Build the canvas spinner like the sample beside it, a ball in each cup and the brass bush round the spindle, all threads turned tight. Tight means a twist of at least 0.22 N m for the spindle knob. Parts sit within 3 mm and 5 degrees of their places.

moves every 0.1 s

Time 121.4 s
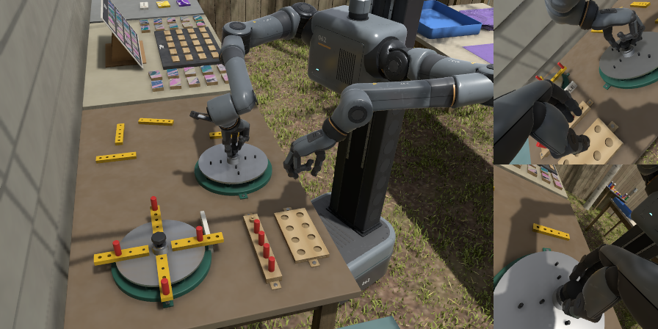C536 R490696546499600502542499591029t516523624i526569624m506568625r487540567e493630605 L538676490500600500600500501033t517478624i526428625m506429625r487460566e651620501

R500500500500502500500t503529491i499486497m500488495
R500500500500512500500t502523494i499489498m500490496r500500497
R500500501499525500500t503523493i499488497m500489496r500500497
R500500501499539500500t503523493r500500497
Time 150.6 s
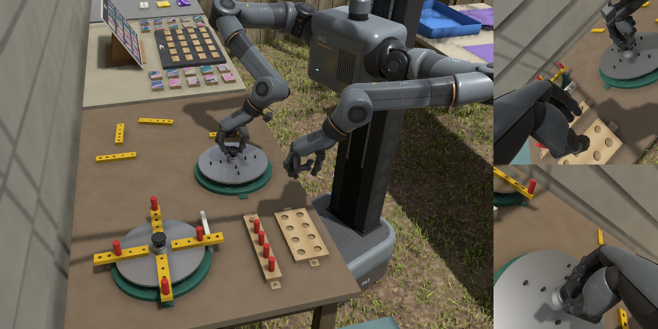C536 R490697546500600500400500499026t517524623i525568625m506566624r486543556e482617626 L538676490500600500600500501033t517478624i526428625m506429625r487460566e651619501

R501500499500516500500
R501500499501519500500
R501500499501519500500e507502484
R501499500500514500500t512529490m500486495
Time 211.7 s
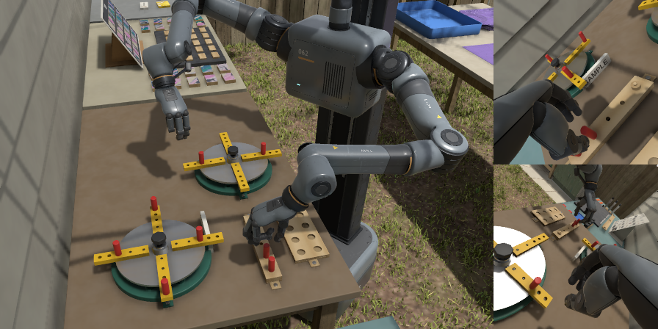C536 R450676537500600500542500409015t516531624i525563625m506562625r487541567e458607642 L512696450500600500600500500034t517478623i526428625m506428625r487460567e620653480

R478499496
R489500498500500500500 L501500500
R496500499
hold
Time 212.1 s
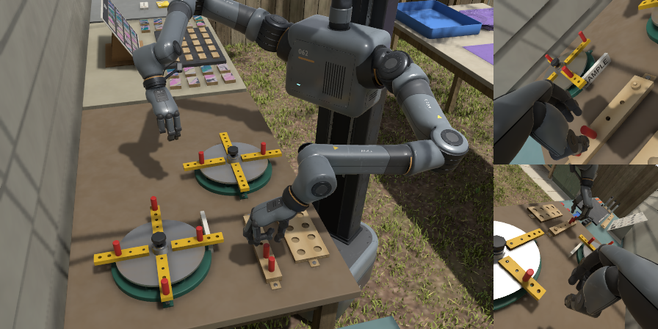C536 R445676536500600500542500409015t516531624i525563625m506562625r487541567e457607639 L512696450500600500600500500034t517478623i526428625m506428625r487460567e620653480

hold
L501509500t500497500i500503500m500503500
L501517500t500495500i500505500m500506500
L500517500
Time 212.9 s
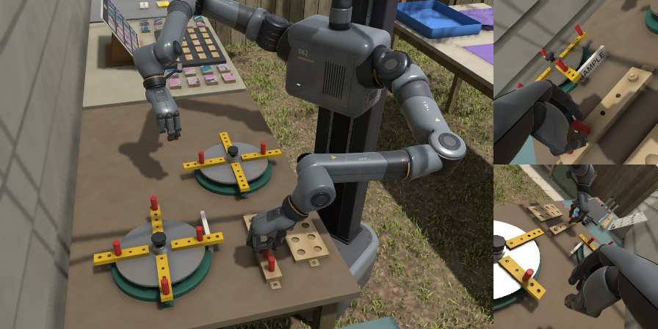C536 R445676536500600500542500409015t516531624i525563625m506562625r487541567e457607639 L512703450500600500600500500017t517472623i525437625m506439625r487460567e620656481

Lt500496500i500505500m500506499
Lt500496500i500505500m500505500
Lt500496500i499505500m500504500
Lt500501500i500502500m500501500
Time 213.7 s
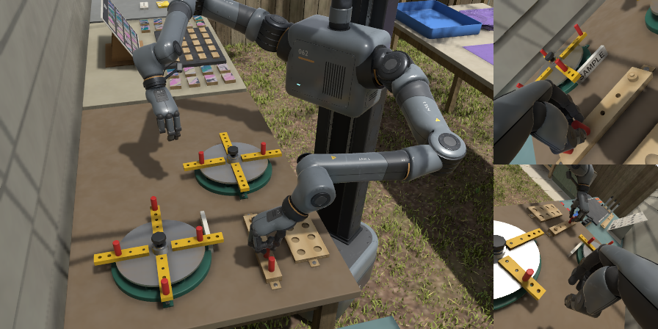C536 R445676536500600500542500409015t516531624i525563625m506562625r487541567e457607639 L512703450500600500600500500007t517467623i524442624m506445624r487460564e620656481

L500495500r500500497
L500492500t501487496r500500497
L500489501i499508497m500507497r500500497
L499480503r500500497e501489497
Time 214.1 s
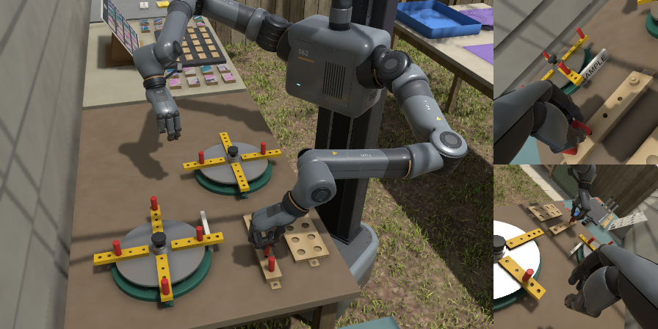C536 R445676536500600500542500409015t516531624i525563625m506562625r487541567e457607639 L512700450500600500600500500007t516466623i525442624m506444624r487460561e620655480

L498472508
L495471523t502487496r500499498
L491477538
L489486546
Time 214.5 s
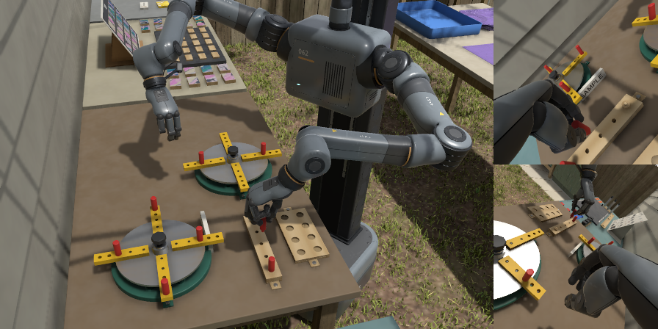C536 R445676536500600500542500409015t516531624i525563625m506562625r487541567e457607639 L510689460500600500600500500007t517466623i525442624m506444624r487459558e621650479

L488493550r500499499
L488498551
L488499550
L488500550
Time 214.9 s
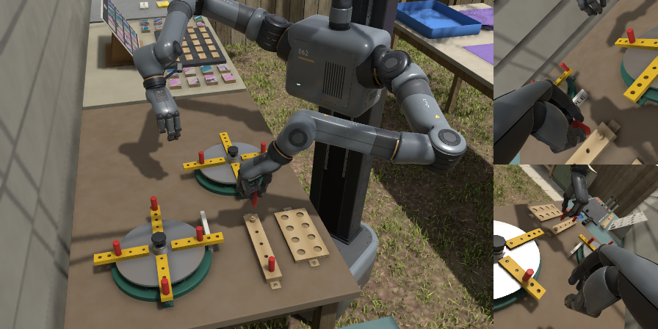C536 R445676536500600500542500409015t516531624i525563625m506562625r487541567e457607639 L505687485500600500600500500007t517467623i525442624m506445624r487458557e618653479

L488500551
L488501551
L489502548
L491504538
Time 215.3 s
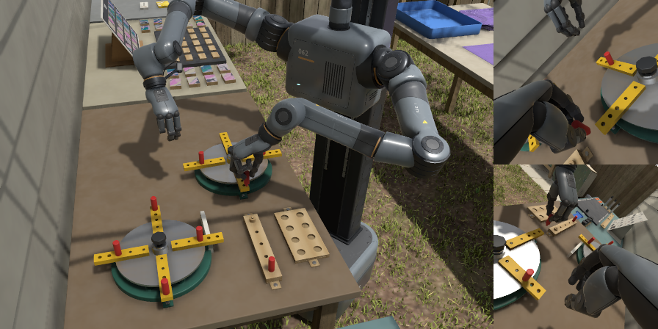C536 R445676536500600500542500409015t516531624i525563625m506562625r487541567e457607639 L500687506500600500600500500007t517467623i525442624m506445624r487458557e610657480

L494506525
L497504513
hold
hold
hold
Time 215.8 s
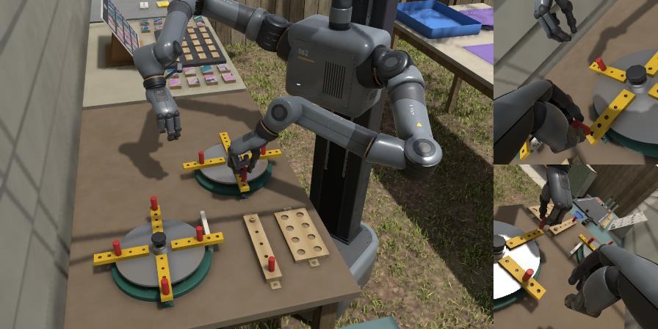C536 R445676536500600500542500409015t516531624i525563625m506562625r487541567e457607639 L499689511500600500600500500007t517467623i525442624m506445624r487458557e607660481

L500501499
L500504500500500499500
L499505500
L499505500499500499500
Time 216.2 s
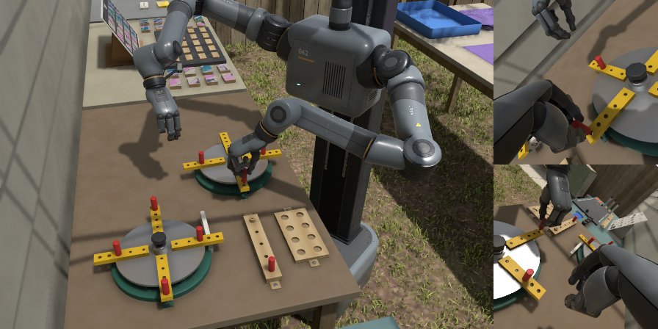C536 R445676536500600500542500409015t516531624i525563625m506562625r487541567e457607639 L498690511501600500600499500007t517467623i525442624m506445624r487458557e606660481

L499505500
L499505500
L500506501
L500506501
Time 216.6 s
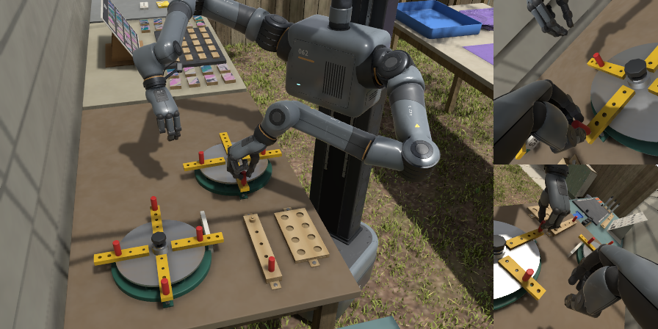C536 R445676536500600500542500409015t516531624i525563625m506562625r487541567e457607639 L498693511502600499600498500007t517467623i525442624m506445624r487458557e606661481

L500503500
hold
hold
Lt502488496i499507498m500506497r500499499
L500503500t501494498i500504499m500503499
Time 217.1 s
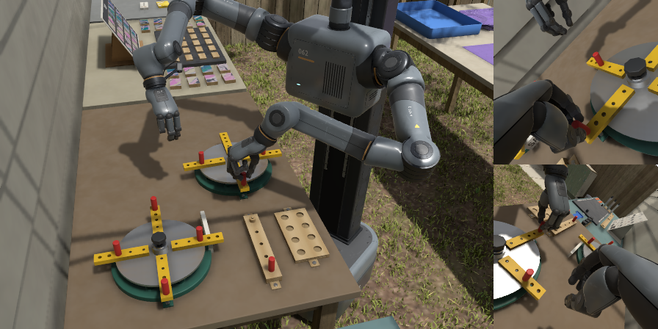C536 R445676536500600500542500409015t516531624i525563625m506562625r487541567e457607639 L498693511502600499600498500007t517467623i525442624m506445624r486458557e606661481

L500505500t500501500i500500499m500499500r500501500
Li500499500r500501501
L500501500t500501500i500498500m500498500
Lt500502500i500498500m500498500
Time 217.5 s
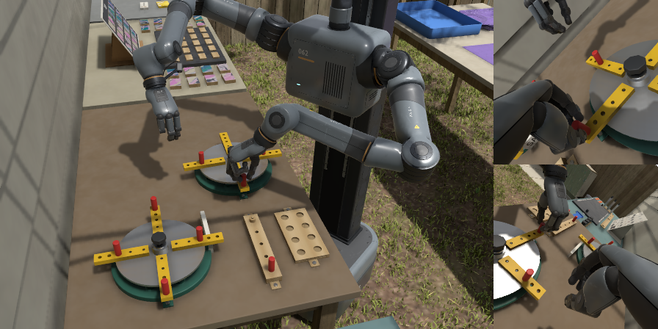C536 R445676536500600500542500409015t516531624i525563625m506562625r487541567e457607639 L498695511502600499600498500011t517469623i525440624m506443624r487458557e606662482

Lt500503500i500497500m500497500
Lt500509500i501491500m500488500r500501504
Lt500509500i501489500m500487500r500501505
L501497500t500506500r500502506
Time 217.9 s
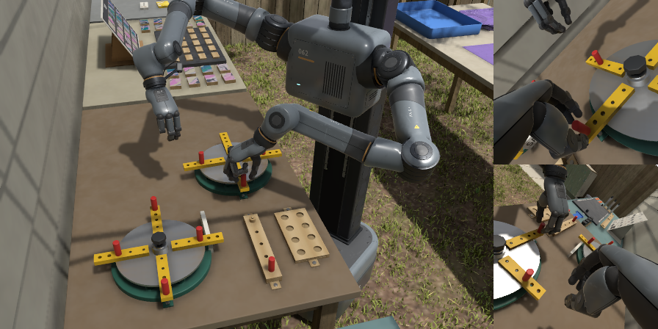C536 R445676536500600500542500409015t516531624i525563625m506562625r487541567e457607639 L498695511502600499600498500030t517477623i526430624m506431624r487459561e606662482

L501493500r500501505
L500487500r500500504
L500483498m500499500
L503479487
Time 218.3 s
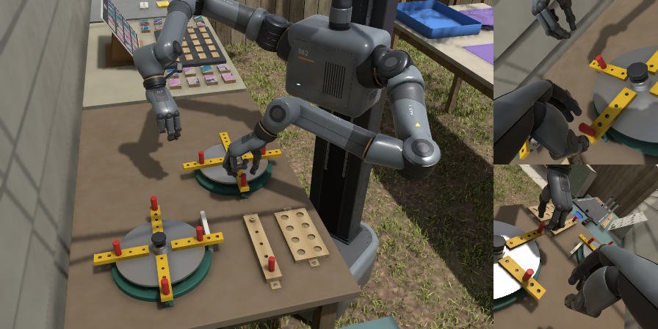C536 R445676536500600500542500409015t516531624i525563625m506562625r487541567e457607639 L498689510502600499600498500034t517478623i526428624m506428624r487460566e606660481

L507478473r500500501e511482494
L511485457e519482495
L514493444e525485497
R501500500 L516499439
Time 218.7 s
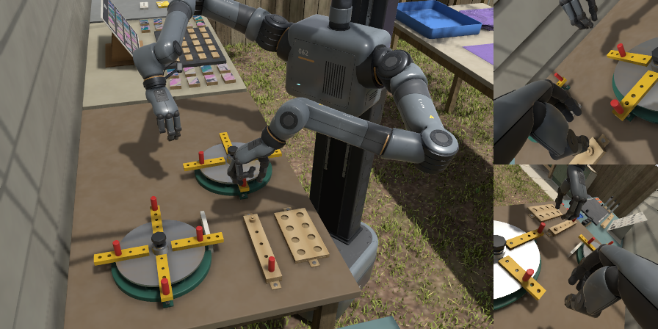C536 R446676536500600500542500409015t516531624i525563625m506562625r487541567e457607639 L503683490502600499600498500034t517478623i526428624m506428624r487460567e613653479

L515500439
L515500439501500501500
L515499439
L515500440
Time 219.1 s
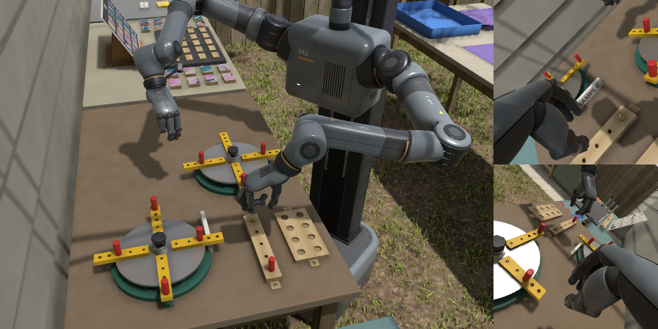C536 R446676536500600500542500409015t516531624i525563625m506562625r487541567e457607639 L509683462501600501600499500034t517478623i526428624m506428624r487460567e620649479

L515503440
L514512445
L512522454
L507528472499500501500
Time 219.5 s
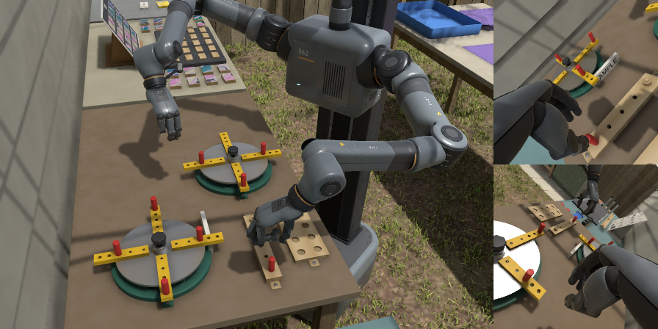C536 R446676536500600500542500409015t516531624i525563625m506562625r487541567e457607639 L515690440501600501600499500034t517478623i526428624m506428624r487460567e618650479

L503527489
L501516499
L500505501
hold
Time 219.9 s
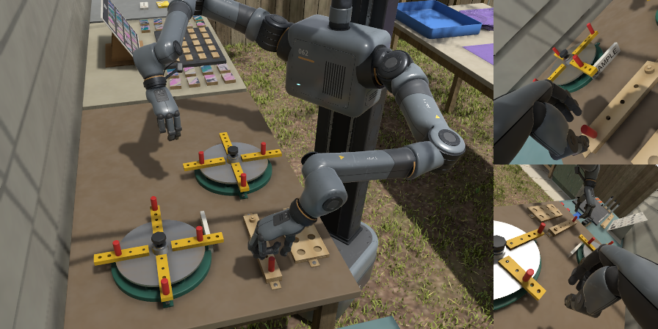C536 R446676536500600500542500409015t516531624i525563625m506562625r487541567e457607639 L515696439500600500600500500034t517478623i526428624m506428624r487460567e617653479

L500500501
L500501501t500498500i500502500m500502500
L500509500t500496500i500504500m500505500
L500516500t500496500
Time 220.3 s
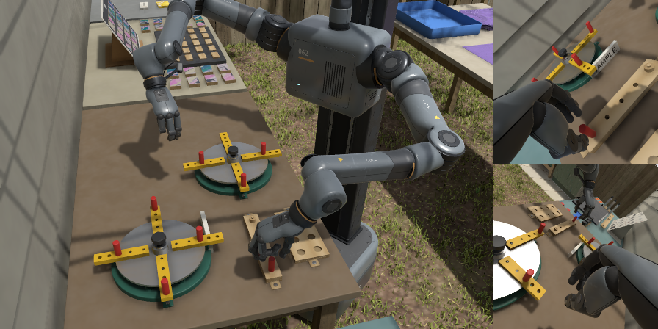C536 R446676536500600500542500409015t516531624i525563625m506562625r487541567e457607639 L515699439500600500600500500029t517476623i526431624m506431624r487460567e617653479

L501516500t500496500i500504500m500505500
L501512500t500497500i500504500m500505500
L500507500t500497500i500504500m500505500
Lt500497500i500504500m500505500
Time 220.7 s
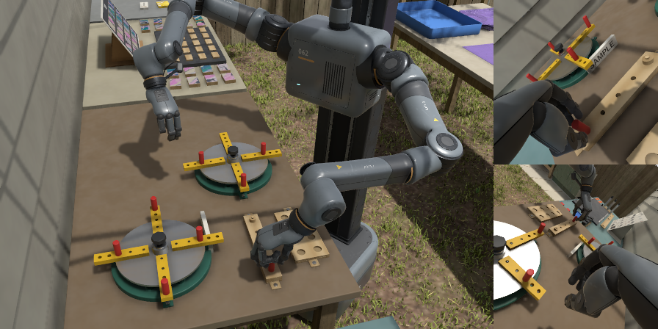C536 R446676536500600500542500409015t516531624i525563625m506562625r487541567e457607639 L515703439500600500600500500020t517472623i525435624m506437624r487460567e617655480

Lt500497500i500504500m500505500
Lt500497500i500504500m500505500
Lt500496500i500504500m500505500
Lt500496500i500504500m500505500
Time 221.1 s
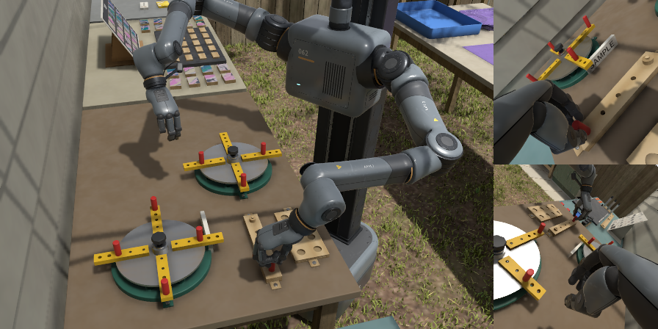C536 R446676536500600500542500409015t516531624i525563625m506562625r487541567e457607639 L515703439500600500600500500011t517469623i525440624m506443625r487460567e617656480

Lt500496500i500504500m500505500
Lt500499500i500501500m500501500
Lt501493498i500502499m500502498r500500499
Lt501487496i500505498m500505497r500500497
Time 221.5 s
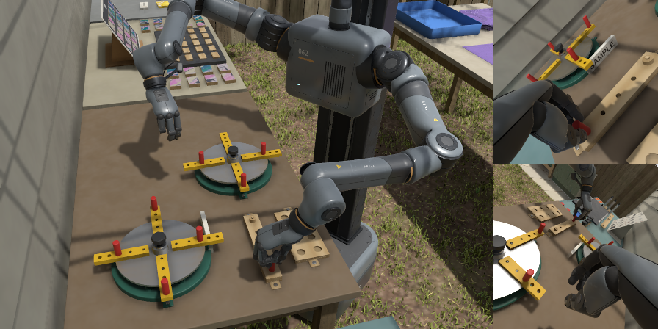C536 R446676536500600500542500409015t516531624i525563625m506562625r487541567e457607639 L515703439500600500600500500009t517467624i525441625m506444625r487460566e617655480

Lt502484495i499507497m500507496
Lt501486495r500500497
L500498501t502486495i499508497m500508496r500500497
L500495501m500507497r500500497
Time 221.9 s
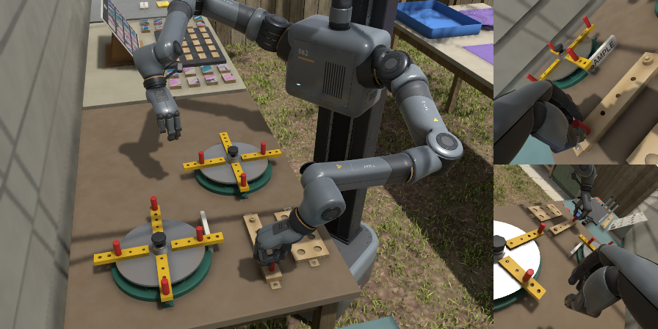C536 R446676536500600500542500409015t516531624i525563625m506562625r487541567e457607639 L515703439500600500600500500007t517466623i525441624m506445624r487460563e617655480

L500492500r500500497e501493498
L500488500r500500497
L500478500
L499466503t501486496r500499498
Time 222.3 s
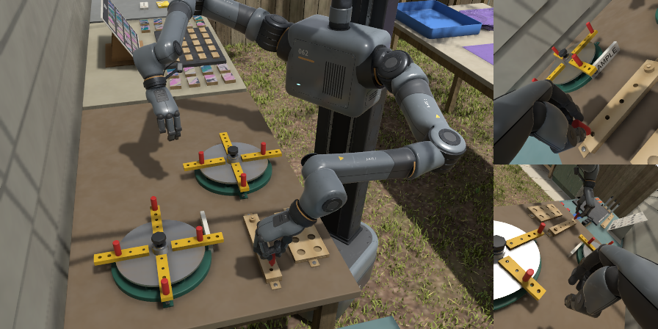C536 R446676536500600500542500409015t516531624i525563625m506562625r487541567e457607639 L515695439500600500600500500006t517466623i525441624m506445624r487460559e618652479

L496456514500502500500
L493455529500504500500
L489465544500505500500r500499499
L486479555501506499500
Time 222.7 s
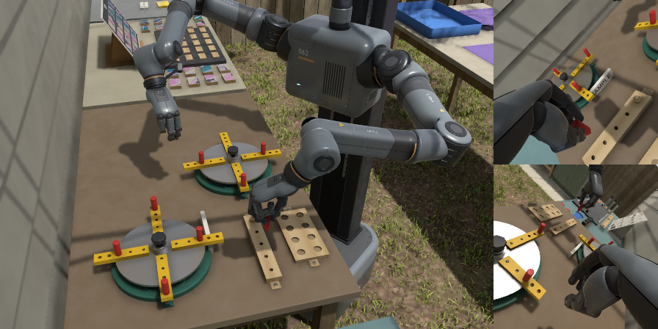C536 R446676536500600500542500409015t516531624i525563625m506562625r487541567e457607639 L511678454500600499600500494006t517466623i525441624m506445624r487458557e619647478

L485490559501506499500
L485497560500507500500e495500499
L485500561500507500500
L484500561501507500500
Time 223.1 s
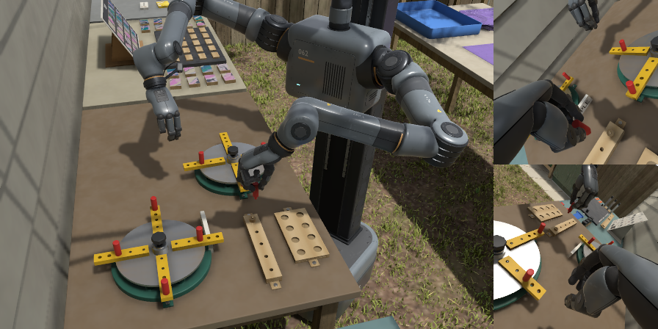C536 R446676536500600500542500409015t516531624i525563625m506562625r487541567e457608639 L505677481500600499599499484006t517466623i525441624m506445624r487458557e617647478

L484500561501508500500
L485500561500508500500
L485500561500508500500
L484500561501508500500
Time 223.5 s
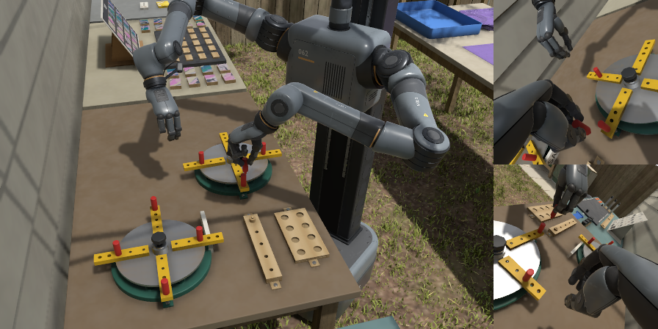C536 R446676536500600500542500409015t516531624i525563625m506562625r487541567e457607639 L499677508501600499596499472006t517466623i525441624m506445624r487458557e607650478

L484500561501508500500
L485500561500508500500
L485500561500507501500
L485500561501507501500
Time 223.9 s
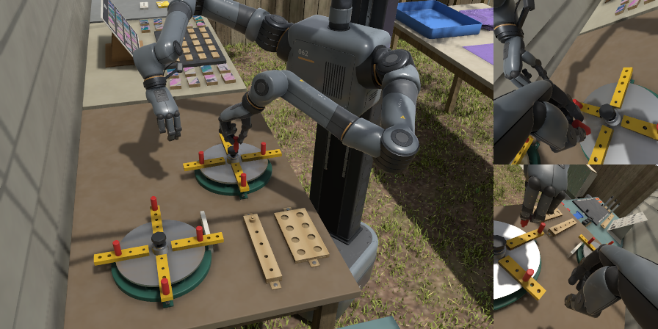C536 R446676536500600500542500409015t516531624i525563625m506562625r487541567e457607639 L492677536500600500592500461006t517466623i525441624m506445624r487458557e591653480

L485500561501507500500
L484500561500506500500
L484501561500505501500
L485504560500505501500
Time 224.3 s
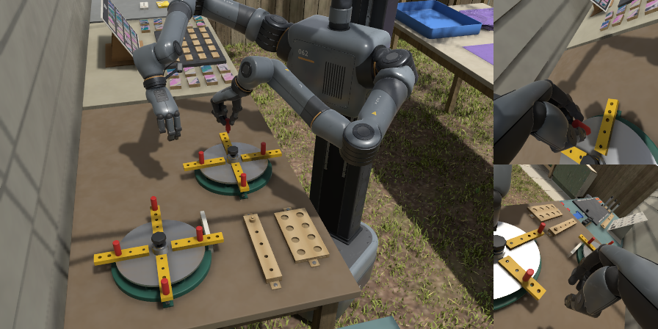C536 R446676536500600500542500409015t516531624i525563625m506562625r487541567e457607639 L485677563500600500588499453006t517466623i525441624m506445624r487458557e571653488

L486511558501504500500
L488519551501502500500
L492524532
L497525512
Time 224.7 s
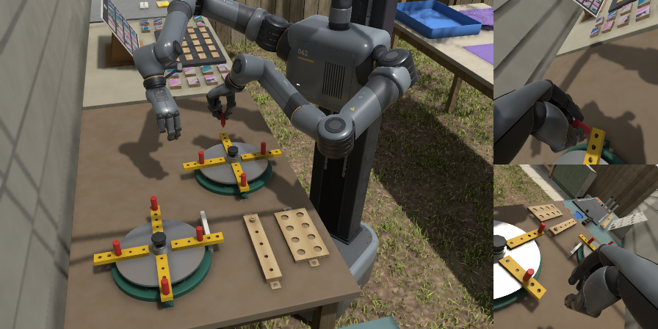C536 R445676536500600500542500409015t516531624i525563625m506562625r487541567e457607639 L481684581501600500587499450006t517466623i525441624m506445624r487458557e558656499

L500517501
hold
hold
hold
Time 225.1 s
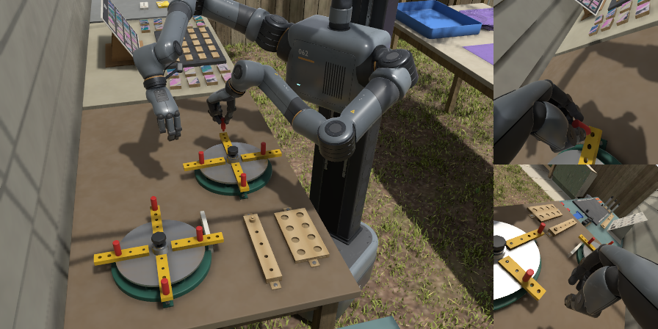C536 R446676536500600500542500409015t516531624i525563625m506562625r487541567e457607639 L481689581501600500587500450006t517466623i525441624m506445624r487458557e559658500

hold
L500502499
L500504499
L500506499
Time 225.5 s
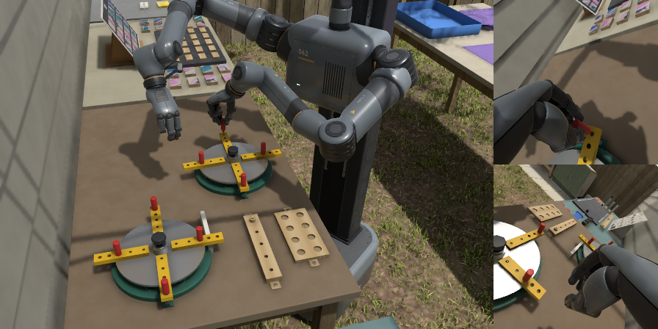C536 R446676536500600500542500409015t516531624i525563625m506562625r487541567e457607639 L481690581500600500587500450006t517466623i525441624m506445624r487458557e559658500

L500506500
L500505500
L501505500
L501505500
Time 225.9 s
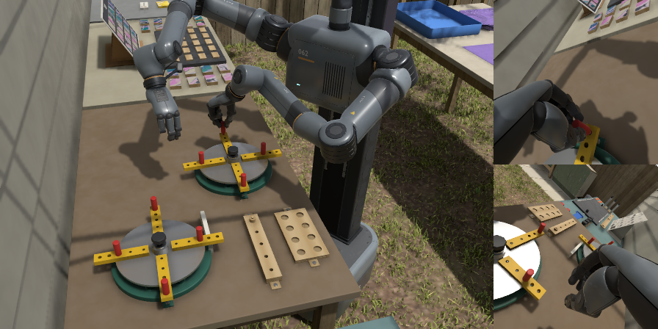C536 R446676536500600500542500409015t516531624i525563625m506562625r487541567e457607639 L481692581501600500587500450006t517466623i525441624m506445624r487458557e560659500

L500503500
hold
L500500500
hold
Le499493498
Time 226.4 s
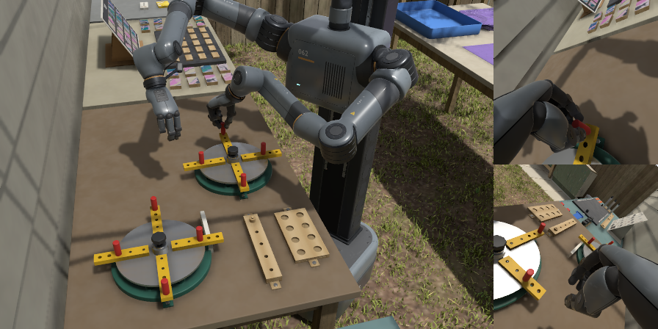C536 R446676536500600500542500409015t516531624i525563625m506562625r487541567e457607639 L481693581501600500587500450006t517466623i525441624m506445624r487458557e560660500

Le496475492
Le494460488
Le492450490
L500499500e493450494
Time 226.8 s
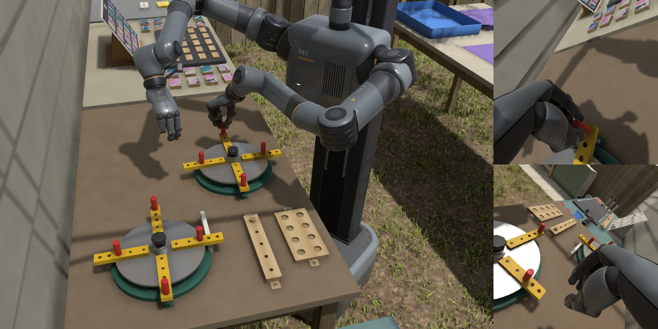C536 R446676536500600500542500409015t516531624i525563625m506562625r487541567e457607639 L481693581501600500587500450006t517466623i525441624m506445624r487458557e557644496

Le492450500
L500499500e494449503
Le495451507
L499499500e495453512
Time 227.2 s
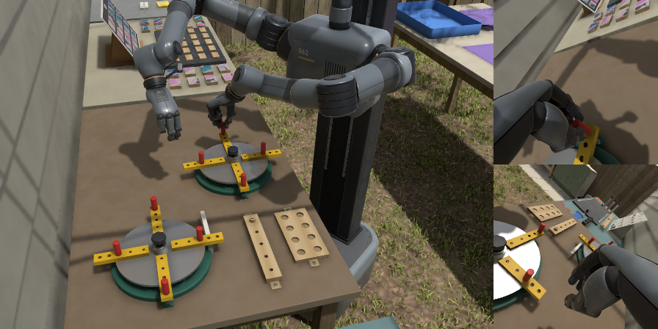C536 R446676536500600500542500409015t516531624i525563625m506562625r487541567e457607639 L481693581501600500587499450006t517466623i525441624m506445624r487458557e554622497

Le495455516
Le496458519
Le497461521
L500499500500500501500e498465523
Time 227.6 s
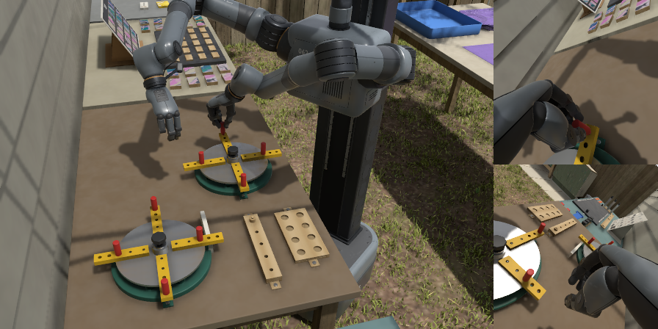C536 R446676536500600500542500409015t516531624i525563625m506562625r487541567e457607639 L481693581501600500587499450006t517466623i525441624m506445624r487458557e553604505

Le498469524
Le499473523
L500500501e499478522
L500500501e499483519
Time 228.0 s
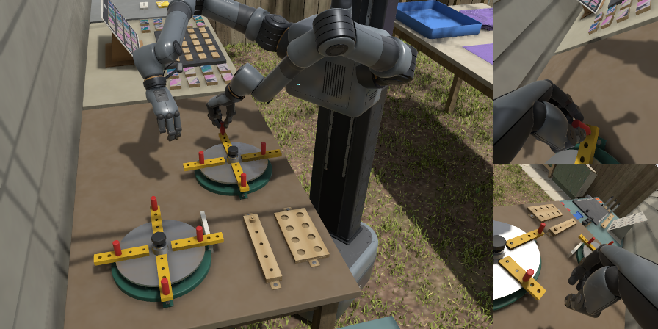C536 R446676536500600500542500409015t516531624i525563625m506562625r487541567e457607639 L481693581500600500587500450006t517466623i525441624m506445624r487458557e552592515

Le499486516
Le499489514
L500499500e500492512
R500500500 Le500494509
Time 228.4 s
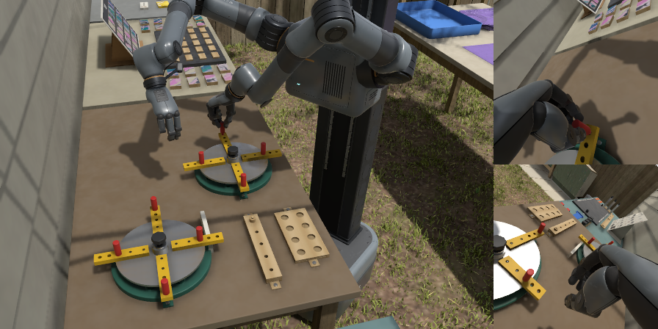C536 R446676536500600500542500409015t516531624i525563625m506562625r487541567e457607639 L481693581500600500587499450006t517466623i525441624m506445624r487458557e552587522

Le500496508
Lt502488496m500505498r500499499
L500502501t501495499i500503499m500502499e498500503
L500505500t500501500i500499500m500499500r500501500e497503501
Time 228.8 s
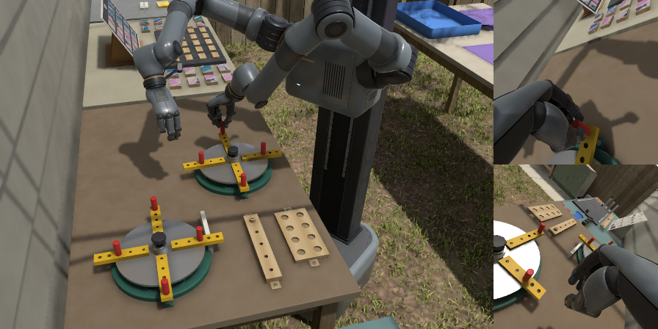C536 R446676536500600500542500409015t516531624i525563625m506562625r487541567e457607639 L481693581501600500587499450007t517466623i525441624m506445624r486457556e552585524

L500505500t500501500i500499500r500501501e498503500
Lt500502500i500498500m500498500e499502499
Lt500502500i500498500m500498500
Lt500504500i500495500m500495500
